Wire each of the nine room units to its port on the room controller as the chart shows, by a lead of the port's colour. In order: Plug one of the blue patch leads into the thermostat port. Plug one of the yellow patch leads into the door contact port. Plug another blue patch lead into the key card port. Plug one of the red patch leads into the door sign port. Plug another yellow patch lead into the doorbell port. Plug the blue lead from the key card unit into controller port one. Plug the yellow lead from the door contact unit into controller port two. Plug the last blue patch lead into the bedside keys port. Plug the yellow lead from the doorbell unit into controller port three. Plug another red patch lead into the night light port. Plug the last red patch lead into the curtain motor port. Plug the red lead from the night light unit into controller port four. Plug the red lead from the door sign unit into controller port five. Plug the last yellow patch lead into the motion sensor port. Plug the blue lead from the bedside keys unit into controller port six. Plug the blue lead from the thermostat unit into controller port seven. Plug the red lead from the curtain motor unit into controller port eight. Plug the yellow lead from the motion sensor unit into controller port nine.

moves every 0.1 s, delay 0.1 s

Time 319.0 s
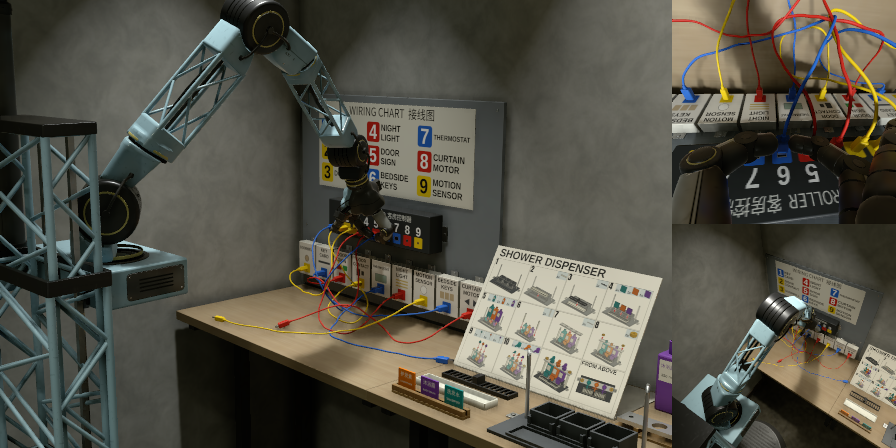C511 R529616826528588539434488575011t500481657i530626656m500515660r470626655e459480728

R501499502500501500500
R502499501498500502500
R503500501499498502500
R503500501501497500500
R503500502501498499500
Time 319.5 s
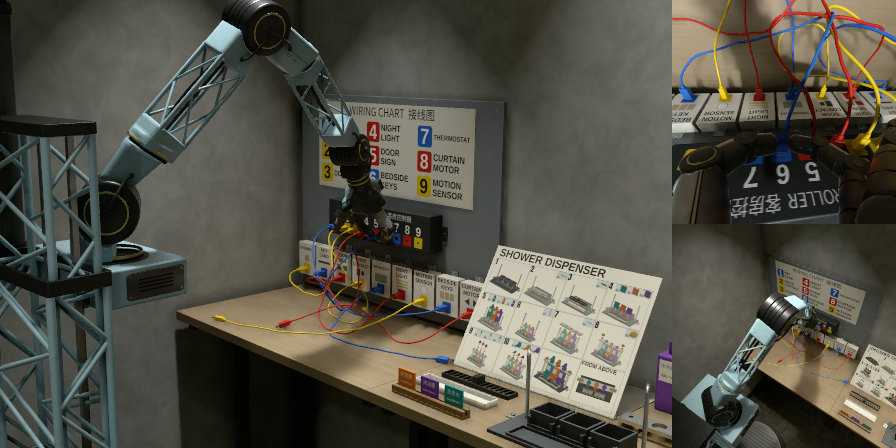C511 R530616827527588539434487574011t500481657i530626656m500515660r470626655e460482727

R502500503500501499500
hold
hold
hold
hold
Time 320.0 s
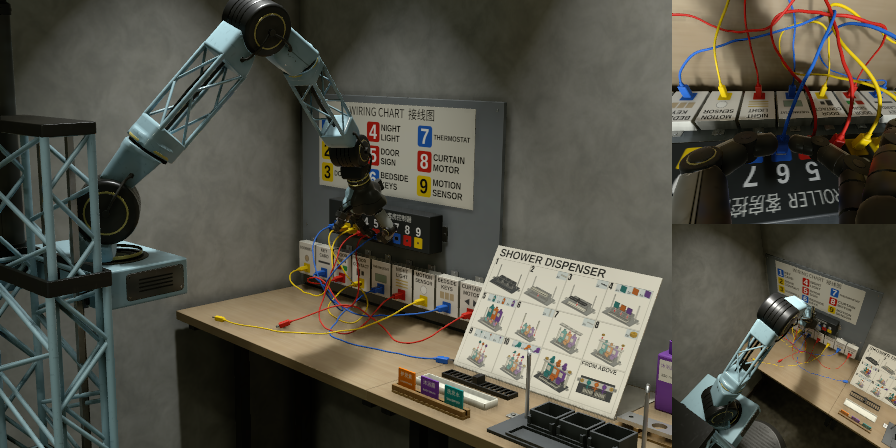C511 R530616827528588539434488574011t500481657i530626656m500515660r470626655e460481728

hold
R503500502
R504500503
R504501504
hold
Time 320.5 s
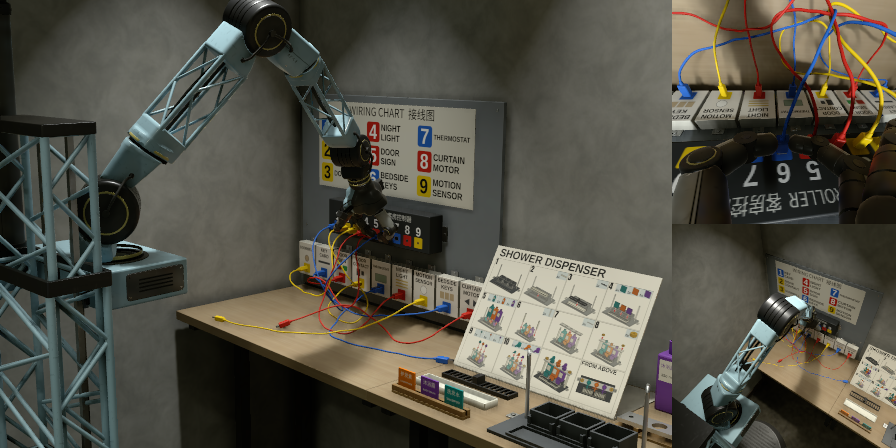C511 R530616827528588539434488574011t500481657i530626656m500515660r470626655e460482728

hold
R503501503
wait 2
R502501502t500504498m500494497
R501501501t500500501m500499500
R500501501t500499500m500500501
Rt500499500m500501500
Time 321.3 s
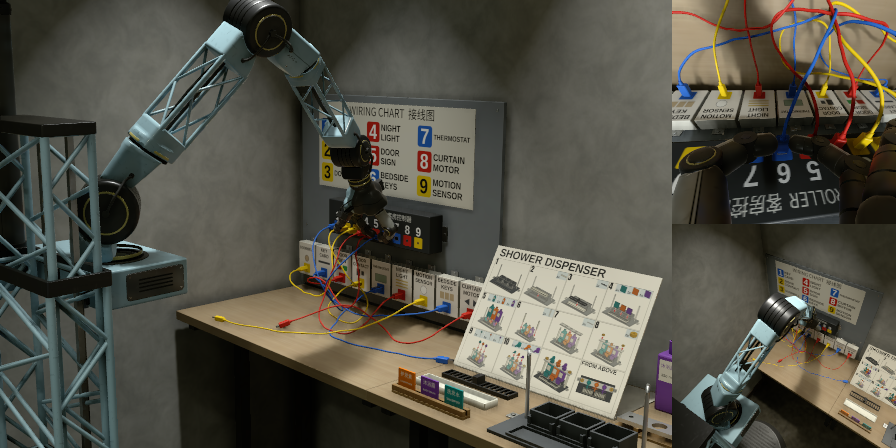C511 R530616827528588539434488574013t500480657i530626656m500516660r470626655e460481728

Rt500499500
Rt500499500m500502500
R499501500500498501500t500496499m500505500
R497501499501496502500t500495500m500506501
R496502497502496503500t500496500
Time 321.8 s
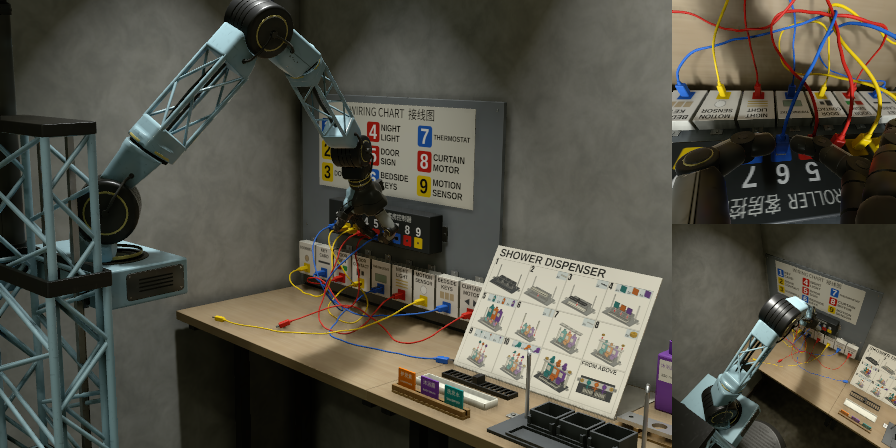C511 R530617827525588540432486572020t500476657i530626656m500519659r470626655e462483725

R495502496502495503500t500499500
R495501497502495503500t500501501i500499501r500499501
R496501497502495503500
R497501497502495503500
R497501497502496502500r500499501
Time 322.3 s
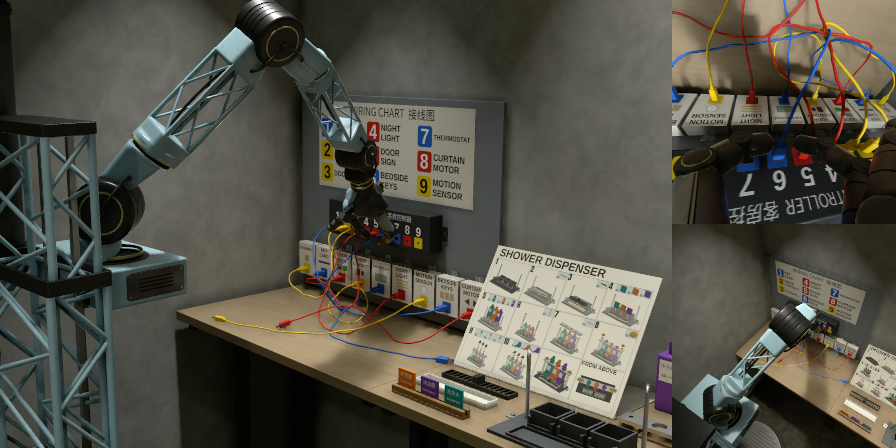C511 R527617826517588545427481566023t500475657i530626656m500522660r470625656e468487715

hold
hold
hold
hold
Rt500502500m500498500
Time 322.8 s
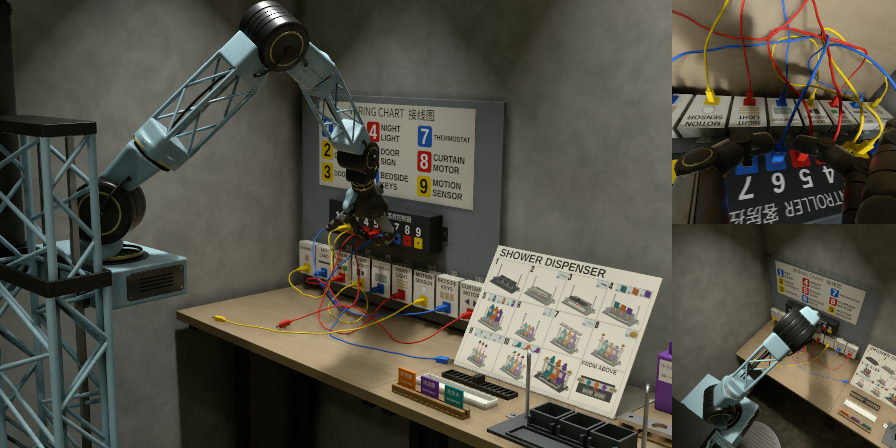C511 R527618825516587546426479564023t500476658i530625656m500522660r470625657e470488713

Rt500505500m500495500
Rm500495500
Rm500495500
Rt500500501m500495500
Rt500498500m500495500
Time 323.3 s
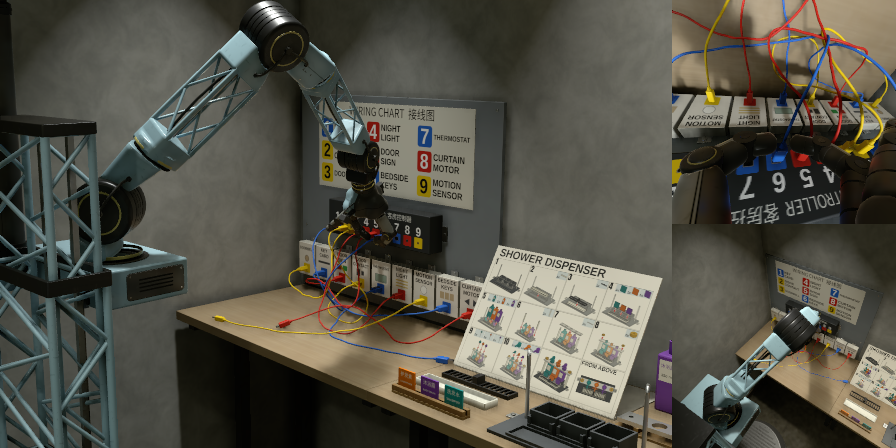C511 R527618825516587546426479564012t500479658i530625656m500515660r470625657e470488713

Rm500495500
Rm500495500
Rm500495500
Rm500494500
Rm500494499
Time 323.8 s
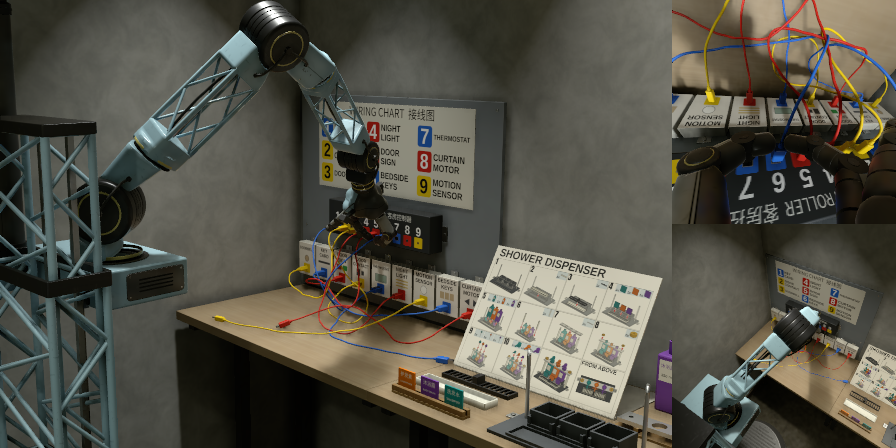C511 R527618825516587546426479564007t500477658i530625656m500508661r470625657e470488713

Rm500494499
Rt500509497i500497502m500490494r500497503
Rt500515493i500494505m500482487r500493506
R500500500t500520490i500493506m500476481r500493506
Rt500521488i500492506m500473479r500492506
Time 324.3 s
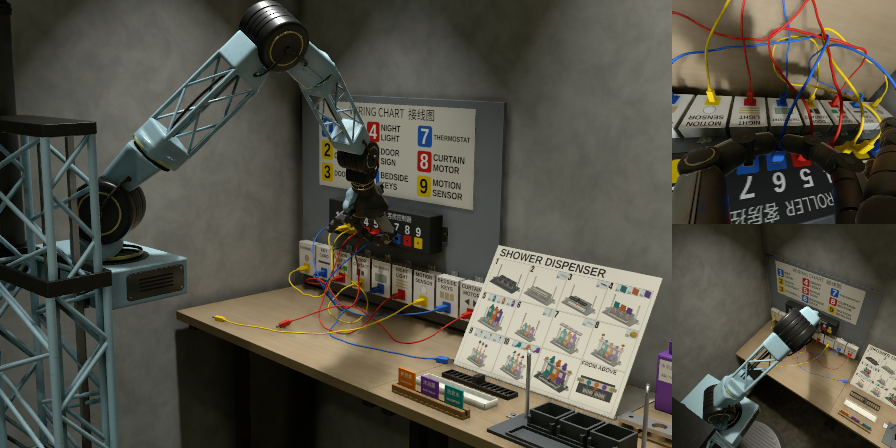C511 R527617825516587546426480564004t500479659i530620661m500506660r470619662e469488713

Rt500521488i500492506r500492506
Ri500492506m500472478r500492506
Rt500521487i500492505m500471478r500492505
R499500501500499501500i500492505r500492505
Ri500492505r500492505
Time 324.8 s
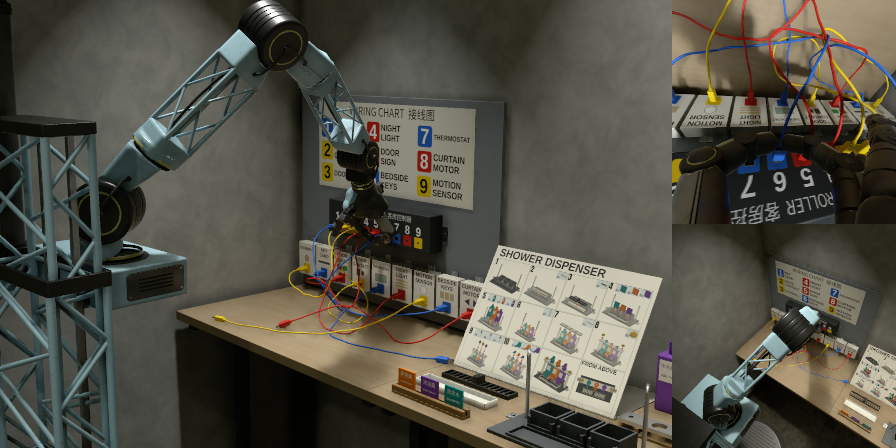C511 R527617825516587546426480564003t500480659i530606671m500506661r470606671e469488713

R500500502t500522487i500492505r500492505
R501500502
R502500503
R502501504
R503500505
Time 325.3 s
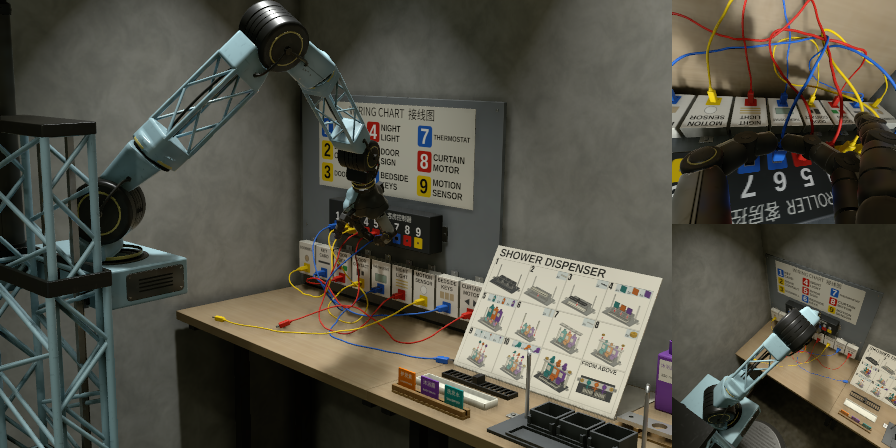C511 R527617825516588546426480565003t500480659i530599675m500507661r470599675e470488713

hold
R504500506
R505501506
R506500507
R506499507
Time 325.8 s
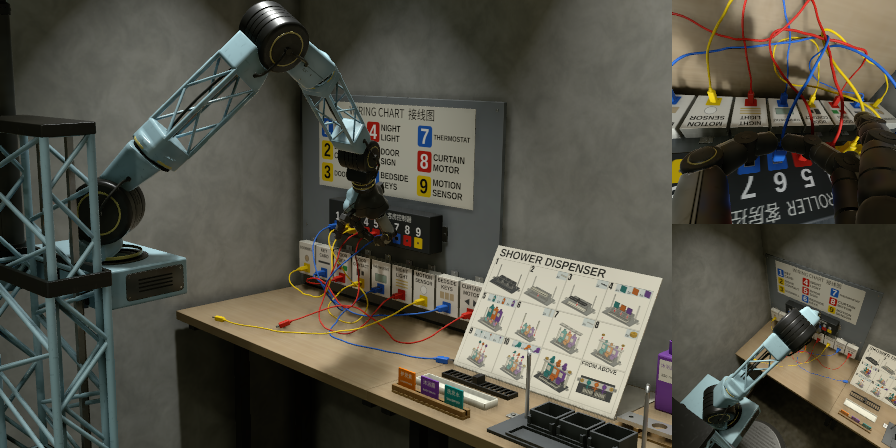C511 R527618825516588545427480565003t500480659i530599675m500507661r470599675e470488713

R507499508
R507500509
R508500509
R509499510
hold
hold
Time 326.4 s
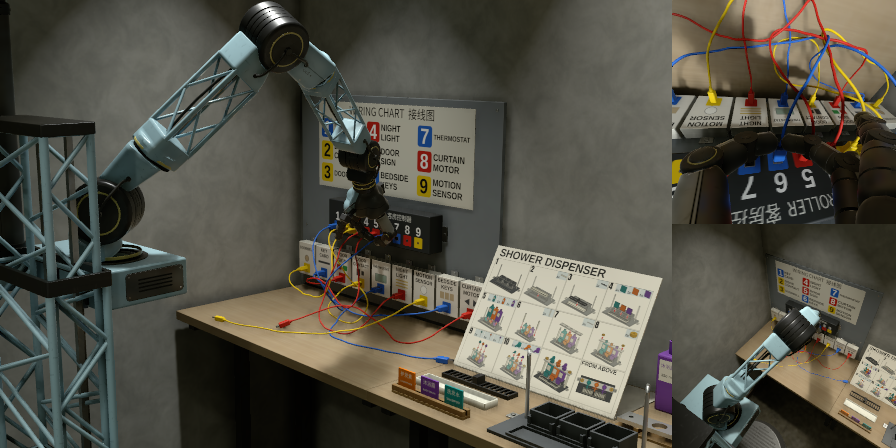C511 R528618825516588545427480565004t500480659i530599675m500507661r470599675e470489713

hold
hold
R506499509
R505498508i500499500m500469476
hold
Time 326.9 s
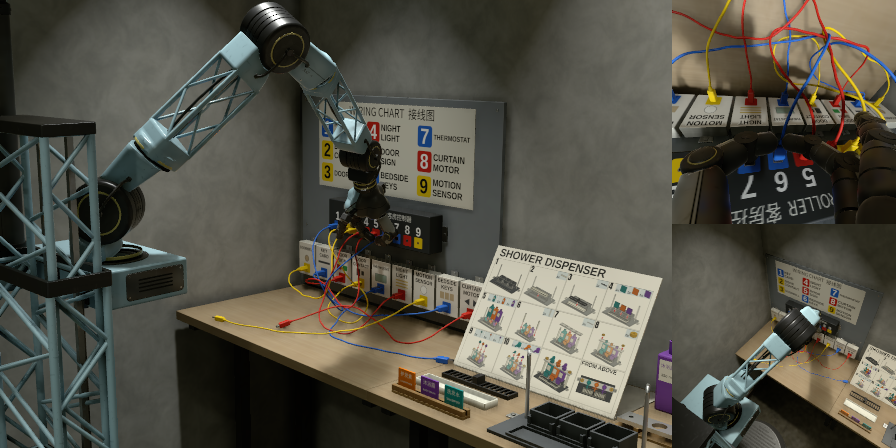C511 R528617825516588545427480565004t500480659i530599675m500507662r470599675e470489714

R506499509
Ri500497501
R507498509
R507498509
hold
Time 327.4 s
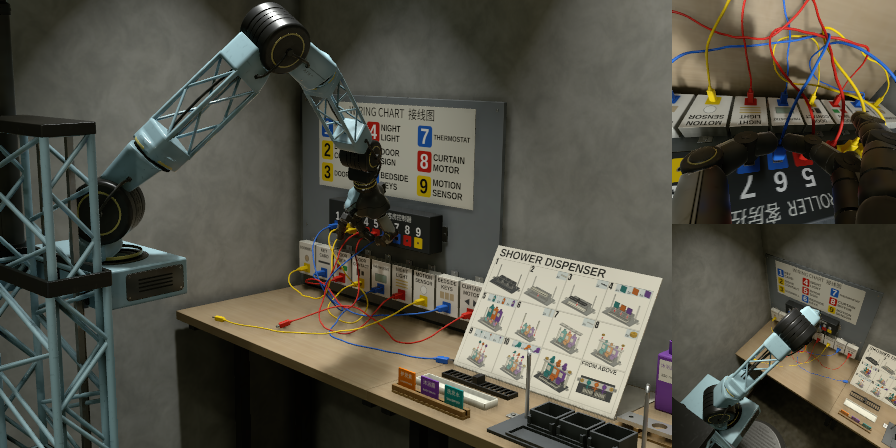C511 R528618826515588545427479565004t500480659i530596676m500508662r470599675e471489714

R507499509
hold
hold
hold
R503499505i500499500
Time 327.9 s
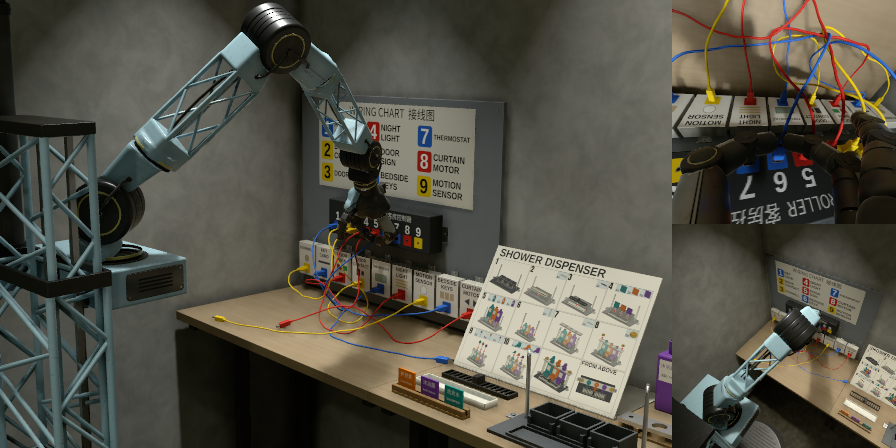C511 R528618826515588545427479565004t500480659i530595676m500508663r470599675e471489714

R500500502t500518490i500504498m500474480r500503498
R499500501t500508495i500516492m500492490r500513492
R498500501t500498499i500521487m500510496r500516490
R498499501t500495500i500521486m500515498r500520486
R497498499t500494500i500515489m500515500
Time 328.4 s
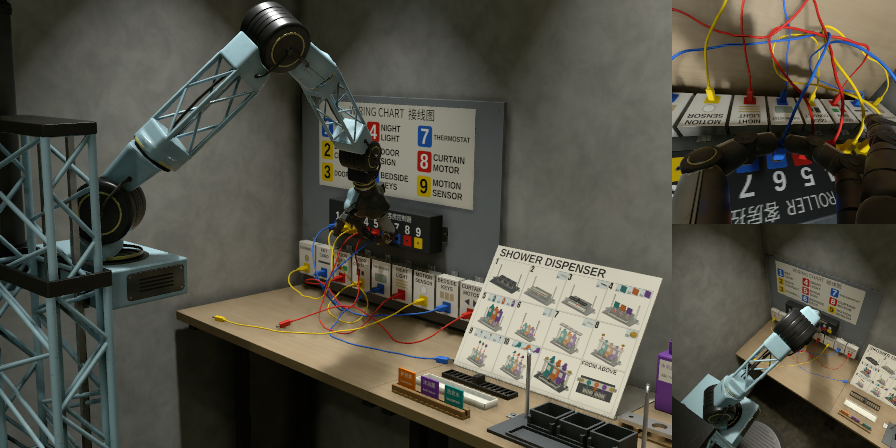C511 R527617826515587546426479564017t500478658i530619662m500518659r470619662e470489713

Ri500509493m500508501r500509492
Rt500498499m500502500
hold
hold
Rt500503500m500499500
Rt500506500m500496500
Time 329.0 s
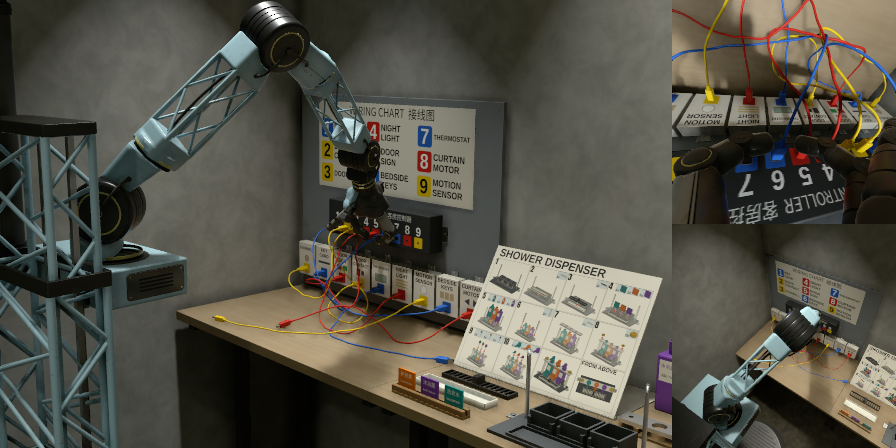C511 R527617826515587546426479564024t500476657i530624657m500523660r470621660e470488712

Rm500496500
Rm500496500
Rt500498500m500496500
Rm500496500
Rm500496500
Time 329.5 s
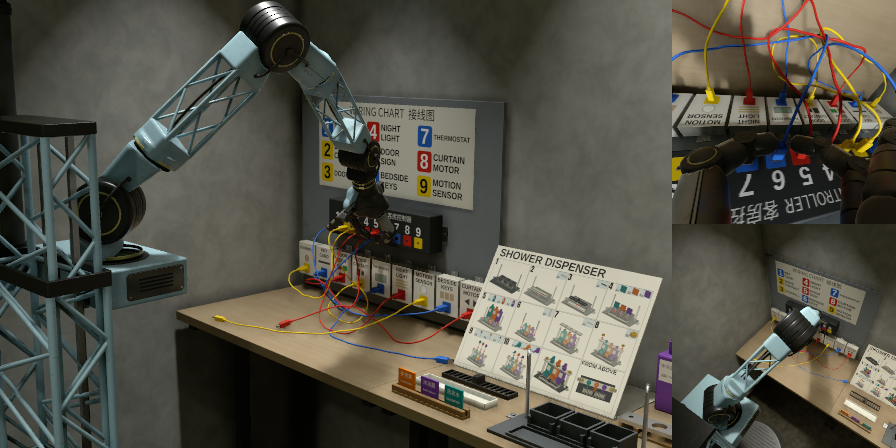C511 R527617826515587546426479564014t500478658i530624657m500516660r470621661e470488712

Rm500496500
Rm500496500
Rm500496500
Rm500496500
Rm500496500
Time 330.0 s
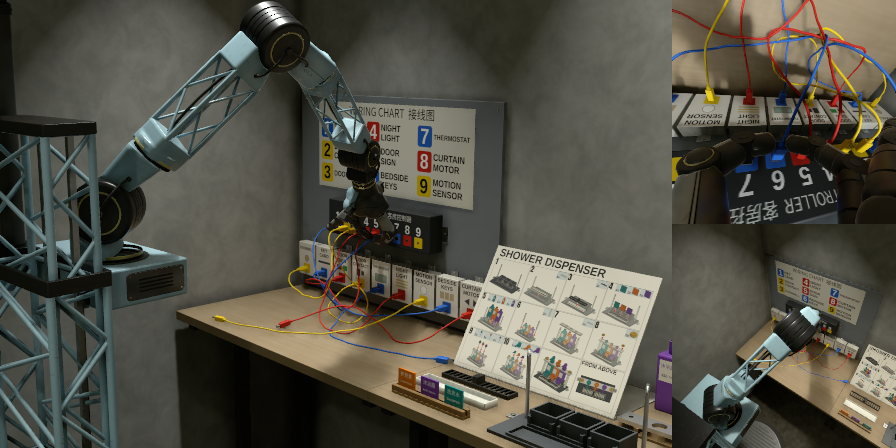C511 R527617826515587546426479564010t500478658i530624657m500511660r470621661e470488712

Rt500503500m500498499
Rt500509497i500498502m500490494r500501499
Rt500504500i500500499m500497500r500504496
Rt500503499m500498499r500504496
Rt500510495i500499501m500487492r500502498
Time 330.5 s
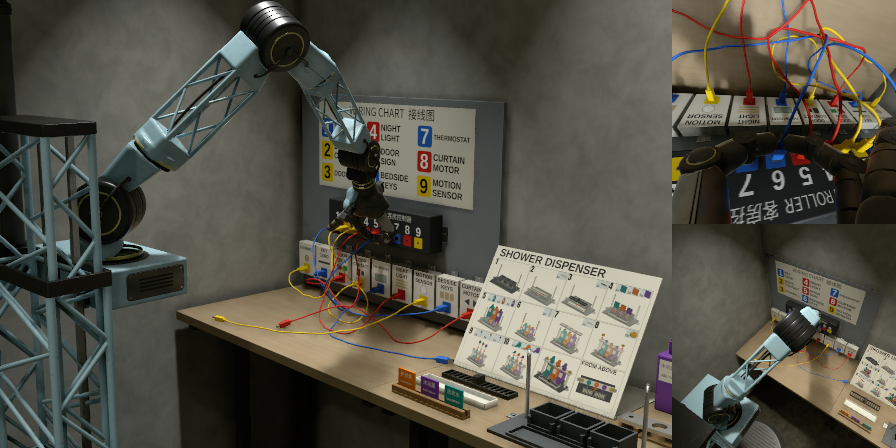C511 R527617825515587546426479564006t500480658i530621660m500509660r470620661e470488712

Rt500516491i500497502m500477484r500498501
Rt500519489i500494504m500473480r500495504
Rt500519489i500492506r500495504
Rt500520488i500492506m500472479r500496503
Ri500492505r500497502
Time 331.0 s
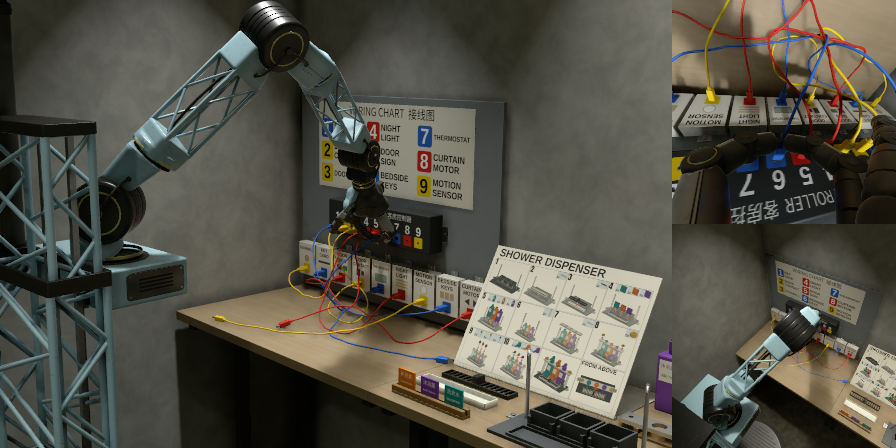C511 R527617825515587546426479564005t500481659i530612667m500509661r470611668e470488712

Ri500492505m500471479r500497502
Ri500492505
Rt500520487i500492505r500498501
R501501502
Rt500521487i500497501r500498501
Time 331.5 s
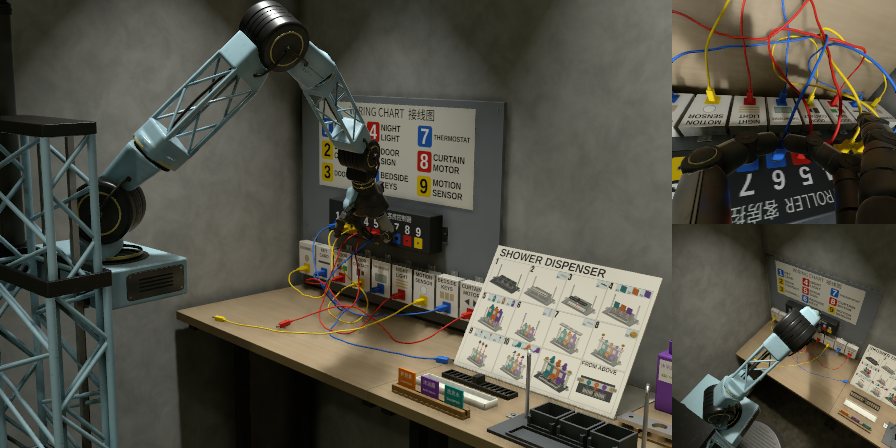C511 R527617825515587546426479564005t500481659i530600674m500509661r470607671e470488713

R502501503r500496502
R503502504i500499500r500496502
R503501504i500497501m500470478r500496502
R504500505i500496502r500496502
Rr500496502
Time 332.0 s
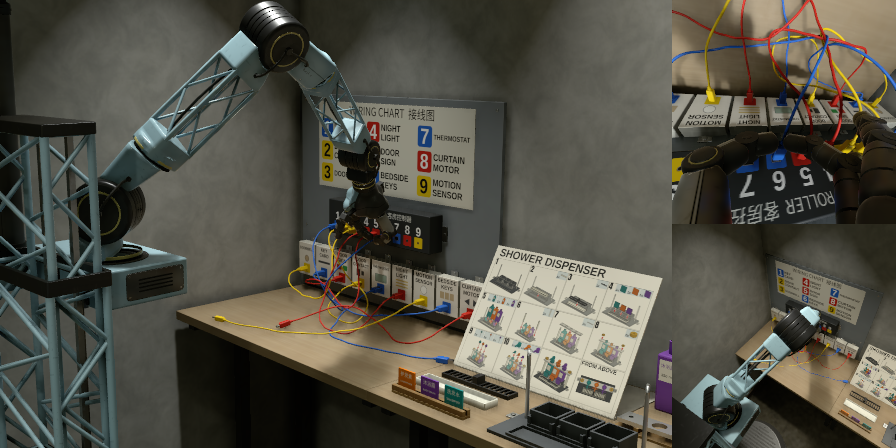C511 R527617825515588546426479564005t500481659i530596676m500509661r470601673e470488713

R505501506
R506500506r500497501
R507499507
R507500508r500497501
R507500508
R508500509
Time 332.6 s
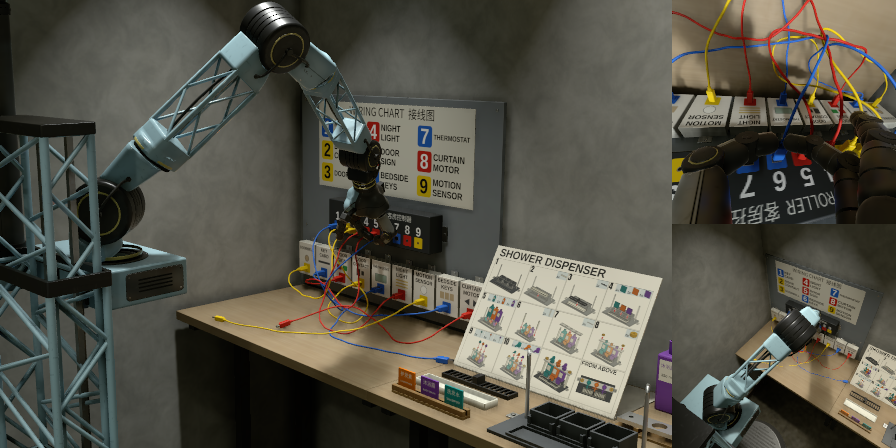C511 R528617825515588545427479565005t500482658i530595677m500510662r470596676e470489713

R509500509
hold
hold
R508499509
hold
R508499510
R508500510
R509499511
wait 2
R509500511
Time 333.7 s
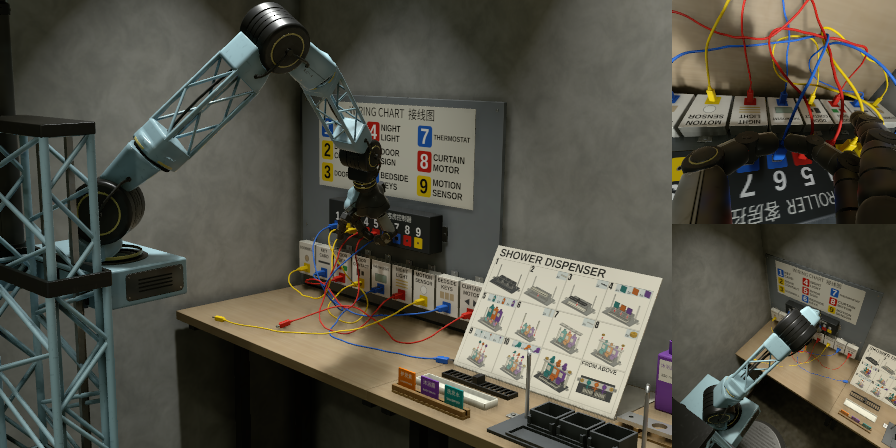C511 R528617826515588545427479565005t500482658i530595677m500510662r470596676e470489714

hold
hold
hold
R503501506t500518489i500503498m500472479r500502499
R499502503t500509495i500514492m500487489r500513493
R498502502t500498498i500522487m500505496r500521488
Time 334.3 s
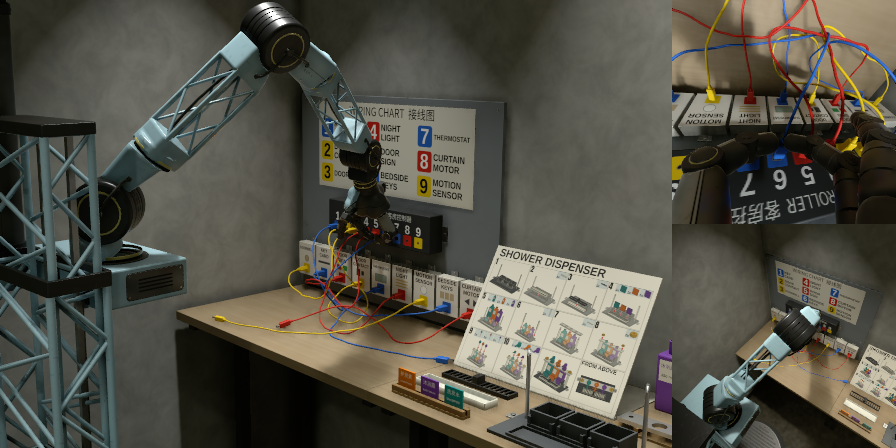C511 R528617826516588546427479565005t500482658i530599674m500510662r470600674e470488713

R498501502t500494499i500521487m500512498r500518489
R497500501t500493500i500515489m500514500r500515488
R497499499t500494501i500509492m500509501r500510491
R499499498t500498501m500503501
R500499499
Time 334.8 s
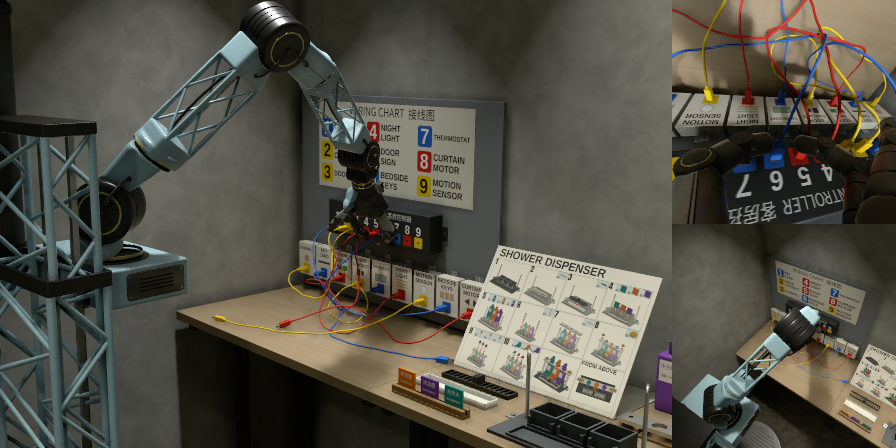C511 R527617826515587546426479564025t500475658i530623658m500523660r470623658e470488713

Rt500501500
Rr500501500
Rt500503500m500498500
Rt500505500m500495500
Rm500495500
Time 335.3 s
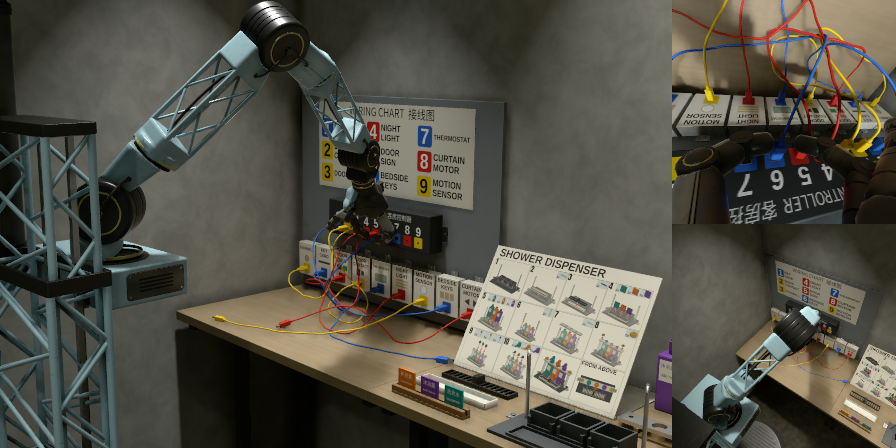C511 R527617826515587546426479564020t500477658i530624657m500521660r470625656e470488713

Rt500504500m500495500
Rt500498500m500495500
Rm500495500
Rm500495500
Rm500495500
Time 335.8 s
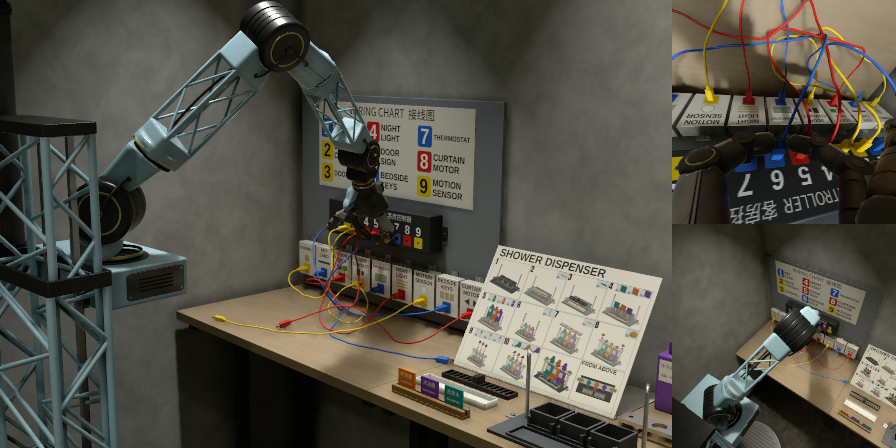C511 R527617826515587546426479564012t500477658i530624657m500513660r470625657e470488713

Rm500495500
Rt500502500m500499500
Rt500507498i500498503m500493496r500498502
Rt500503500i500501500m500498500r500499500
Rm500496501
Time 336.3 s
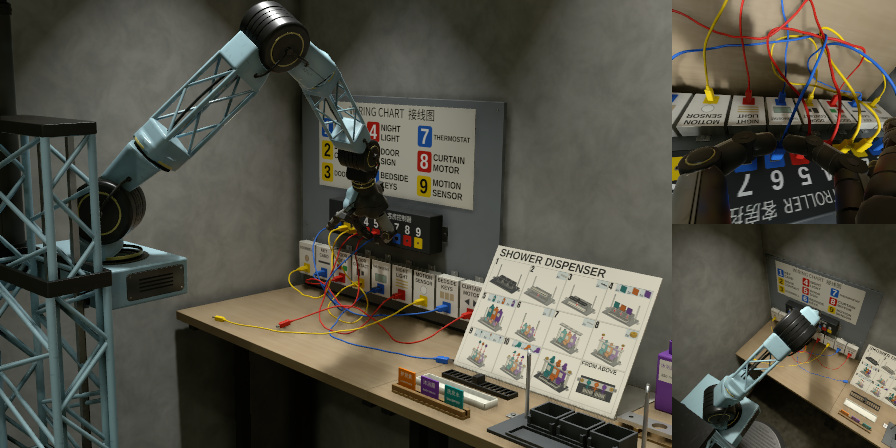C511 R527617826515587546426479564006t500479658i530625657m500509660r470622659e470488713

Rt500508497i500498502m500491495r500499500
Rt500513494i500494505m500484490r500499501
Ri500493506r500499501
Ri500493506m500483489r500499501
Rt500514493i500492506m500482488r500498502
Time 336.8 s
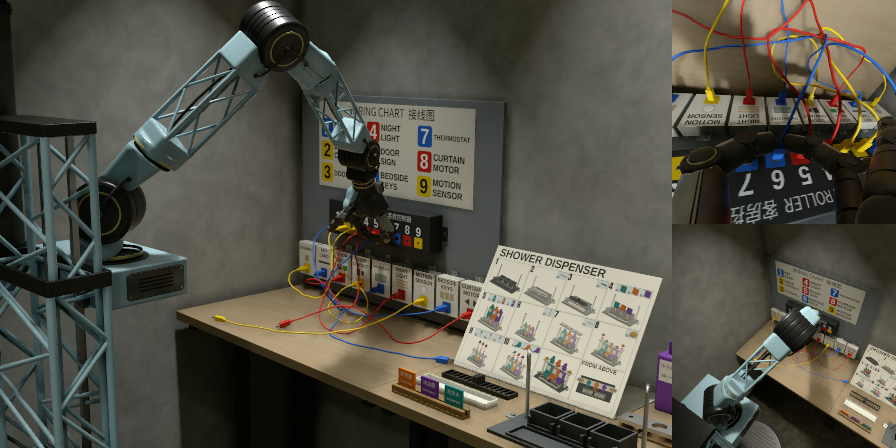C511 R527617826515587546426479564005t500480659i530618663m500508661r470618663e470488713

Ri500495504m500481488r500497502
Rt500515492m500480487r500497502
Ri500497502m500479486r500497502
Rt500516491i500499501r500495503
Ri500499501m500478485r500495503
R501501502i500499501m500477484r500494503
Rt500517490i500499500r500494504
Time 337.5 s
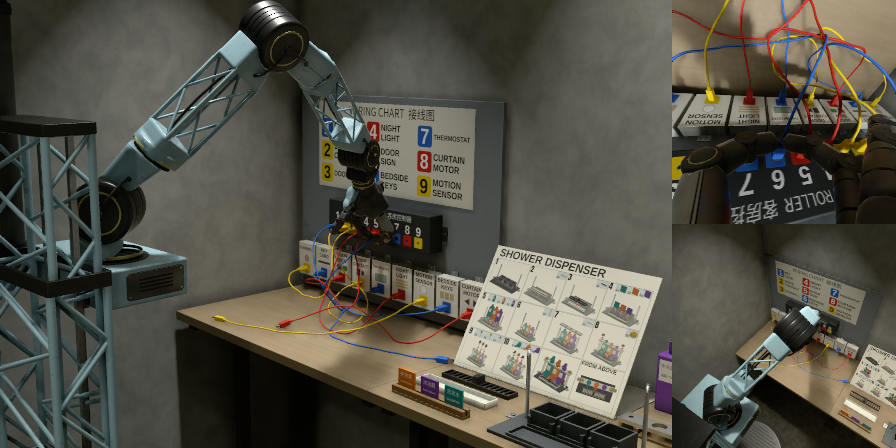C511 R527617825515587546426479564005t500480659i530612667m500508661r470609669e470488713

R502501503m500476483r500494504
R503502504
R503501505t500518489i500503498m500474482
R504500505
R505500506t500519489i500504497m500473481r500499500
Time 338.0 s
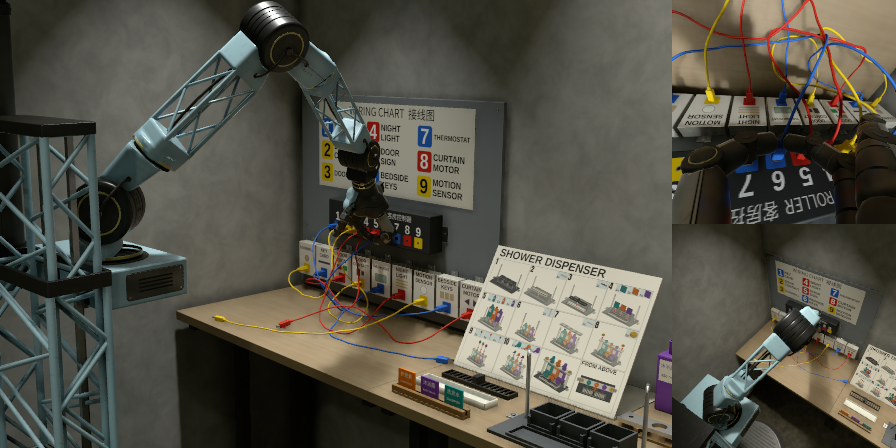C511 R527617826515588546426479564005t500481659i530607671m500509661r470602673e470488713

R505501506t500519488i500502498m500472480r500498501
R506500507
R507500508t500520488i500503498m500471479r500496502
R508500508i500504497m500471478r500497501
R507501509t500521487i500504497m500470477r500497501
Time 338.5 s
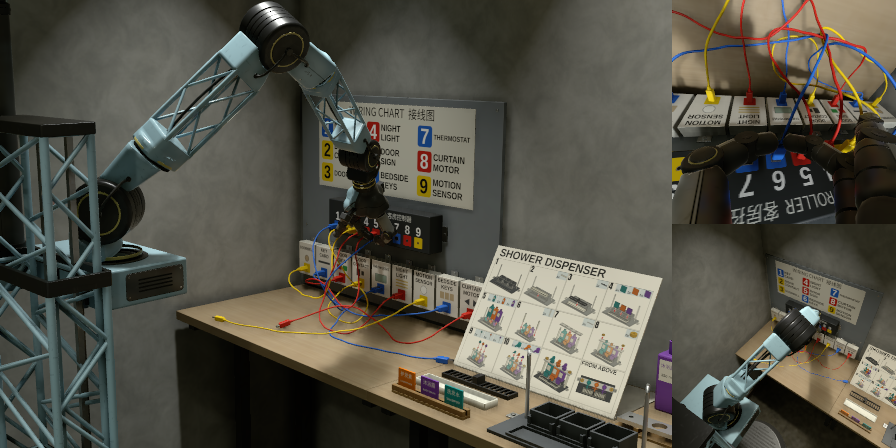C511 R528617826515588545427479565005t500481659i530605672m500509662r470599675e470489713

R508501509i500503498r500497501
R508501509
hold
hold
hold
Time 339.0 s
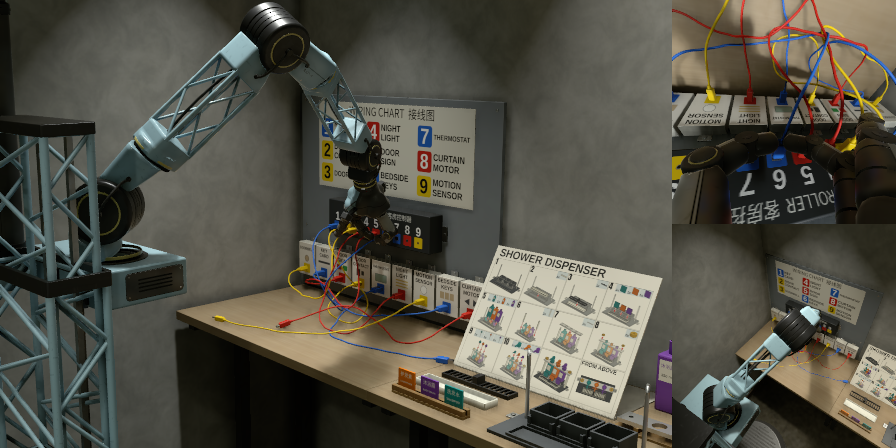C511 R528617826515588545427479565005t500481659i530605672m500509662r470596676e470489714

hold
R503502506t500518489i500505496m500473480r500502499
R499503503t500509494i500510493m500488489r500513493
R499503502t500499498i500517488m500506497r500520488
R498502502t500495499i500515489m500513499r500523485
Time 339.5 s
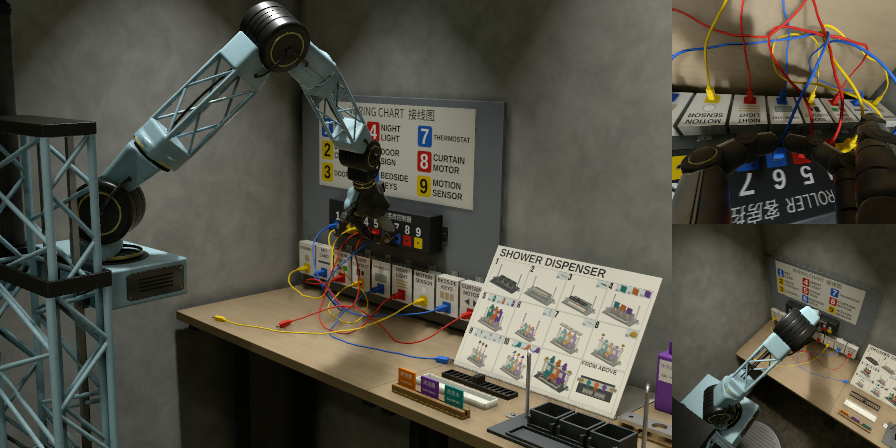C511 R528617826516587546426479564008t500480657i530615665m500511659r470611667e470488713

R497500501t500494500i500508494m500514500r500518487
R497498499t500494501i500507494m500509501r500510492
Rt500497500
Rt500499500m500500501
Rt500501500m500499500
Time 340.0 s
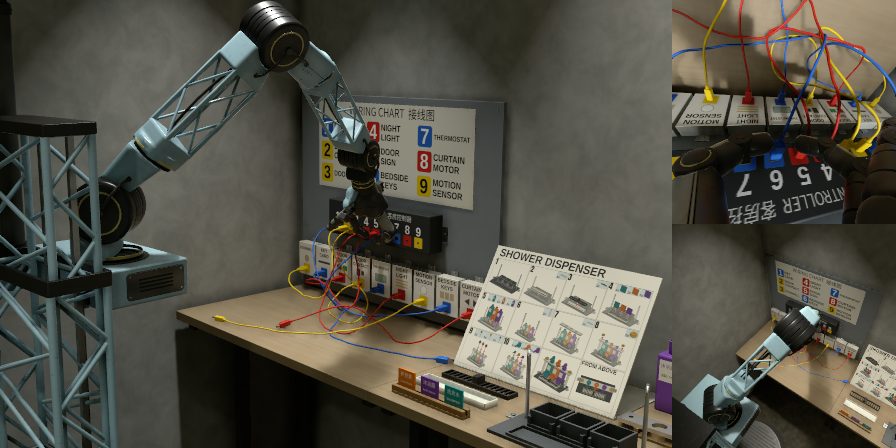C511 R527617826515587546426479564024t500475658i530624657m500522660r470625657e470488713

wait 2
R499502498t500502500m500498500
R498504497t500505500m500495500
R498504497
Rt500504500m500495500
Rt500503500m500495500
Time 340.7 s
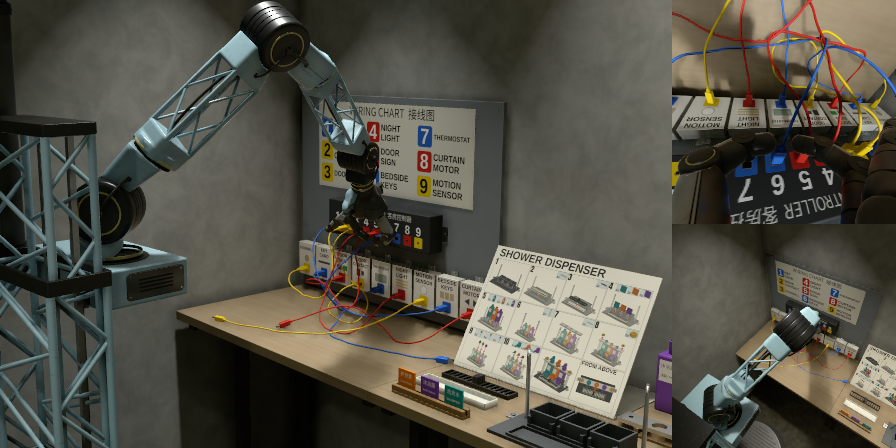C511 R526618825515587546426479564015t500479658i530624657m500518660r470625657e470488712

Rt500503500m500495500
Rt500503500m500495500
Rt500504500m500495500
R502499500t500504500m500495500
R503498499t500504500m500495500
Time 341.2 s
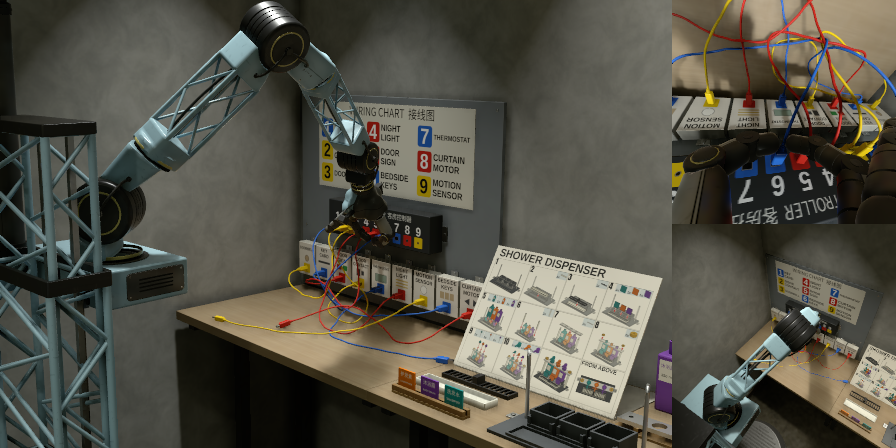C511 R526618825515587546426479564004t500484658i530624657m500511660r470625657e470488712

R504498499t500505500m500494500
R504498499t500505500m500494499
R503499500t500500499m500498498
R503499501t500503497i500499501m500492495r500498502
R503500503i500498502r500496504
